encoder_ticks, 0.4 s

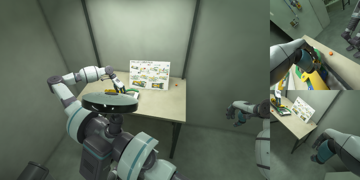R joints 124 93 -63 111 111 -84 -13, 528 -499 385, 0 0 -100, 81 59 0, 28, tips 22 33 153, 34 82 155, 9 82 154. L joints 126 82 -104 108 128 -67 -73, 569 387 102, 1 -7 -100, -2 100 -7, 19, tips 29 -37 153, 34 -76 155, 8 -76 154. Torso joints 422. Base. Camera -159 -375 1075, 58 46 -67, 58 -81 -6
3459,3105,1328,3311,3316,1094,1904,28,22,33,153,34,82,155,9,82,154,3486,2979,860,3279,3504,1285,1214,19,29,-37,153,34,-76,155,8,-76,154,422,0,0,2048

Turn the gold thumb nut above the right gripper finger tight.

3459,3106,1328,3311,3317,1094,1904,29,22,33,153,34,82,155,9,82,154,3486,2977,859,3278,3505,1283,1211,32,26,-29,153,34,-84,155,8,-85,154,422,0,0,2048
